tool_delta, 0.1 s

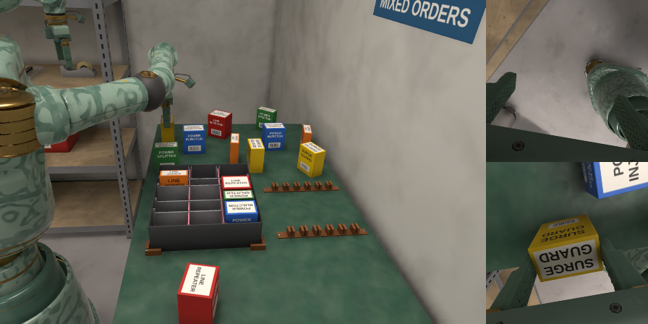R -234 469 1091, 0 100 0, 17 0 -99, 69. L -618 327 1247, 0 100 0, 60 0 -80, 110. Base. Camera 558, 2 49 87, 100 -5 0

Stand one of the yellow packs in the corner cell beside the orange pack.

R500504464500500499495 L500500500500500500500 B500500500
